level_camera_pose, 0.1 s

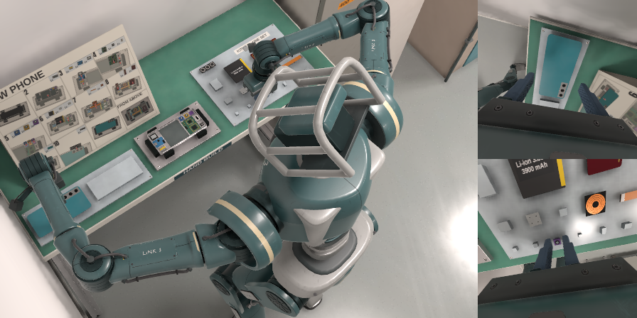R 129 1702 1048, 1 100 0, 81 -1 59, 21. L -423 1648 678, 0 100 0, -59 0 80, 88. Base. Camera 1725, 3 90 44, 100 -4 0
R532925512501600500581499559021 L394912419500600500441500580088 B500500500

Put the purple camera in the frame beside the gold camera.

hold
